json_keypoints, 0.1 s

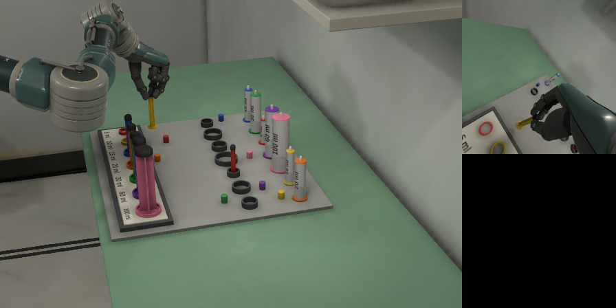R 462 102 134, 1 1 -100, 80 60 2, 5, tips 15 36 125, 25 56 126, 7 56 125, -10 42 56, -22 42 51. Camera 590 -1510 805, 3 89 -46, 100 -4 -2
{"arm": {"points": [460.3, 100.6, 253.6, 451.9, 94.4, 133.4, 471.6, 109.2, 133.8], "thumb": [14.7, 36.2, 124.5], "index": [24.6, 55.7, 125.6], "middle": [6.5, 55.9, 125.4], "ring": [-10.4, 42.4, 55.9], "little": [-22.2, 42.3, 50.8]}}

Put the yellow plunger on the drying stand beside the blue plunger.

{"arm": {"points": [438.1, 86.9, 247.4, 430.6, 81.5, 127.4, 446.6, 93.6, 127.5], "thumb": [16.6, 49.0, 120.6], "index": [22.6, 48.5, 122.9], "middle": [5.8, 50.2, 122.3], "ring": [-10.6, 42.6, 55.8], "little": [-21.8, 42.3, 50.6]}}
